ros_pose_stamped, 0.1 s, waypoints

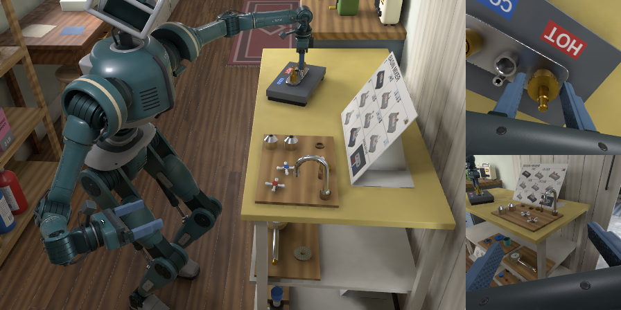R 333 -399 183, 52 85 -7, 84 -50 23, 110. L 352 694 94, 0 0 -100, -30 95 0, 46. Base. Camera 899 -1010 952, -37 71 -60, 90 44 -5
right_pose: {position: {x: 0.3333, y: -0.3986, z: 0.1826}, orientation: {x: -0.594, y: -0.427, z: -0.629, w: 0.263}}
right_gripper: {position: 0.1100}
left_pose: {position: {x: 0.3524, y: 0.6935, z: 0.0942}, orientation: {x: 0.151, y: -0.989, z: -0.002, w: 0.001}}
left_gripper: {position: 0.0461}
base: {forward: 0.0000, left: 0.0000, turn_left: 0.000}

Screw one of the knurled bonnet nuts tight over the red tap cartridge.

right_pose: {position: {x: 0.3332, y: -0.3984, z: 0.1822}, orientation: {x: -0.594, y: -0.427, z: -0.629, w: 0.263}}
left_pose: {position: {x: 0.3532, y: 0.6938, z: 0.0944}, orientation: {x: 0.149, y: -0.989, z: -0.001, w: 0.001}}
left_gripper: {position: 0.0251}
base: {forward: -0.0005, left: 0.0001, turn_left: 0.000}
